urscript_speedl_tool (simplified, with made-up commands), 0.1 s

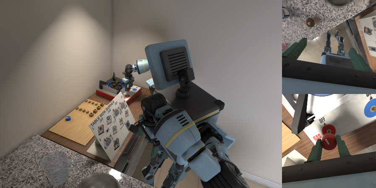R -47 794 1304, 0 100 1, 67 -1 74, 36. L 79 538 454, 0 100 0, -44 0 90, 110. Base. Camera 1825, 5 54 84, 99 -10 0

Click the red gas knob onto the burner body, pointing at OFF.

right: speedl(in_tool([-0.002, 0.002, 0.098, 0.00, 0.00, 0.00]), a=5)
right: rq_move(255)
left: speedl(in_tool([0.000, 0.000, 0.000, 0.00, 0.00, 0.00]), a=5)
left: rq_move(0)
set_base([0.000, 0.000, 0.00])
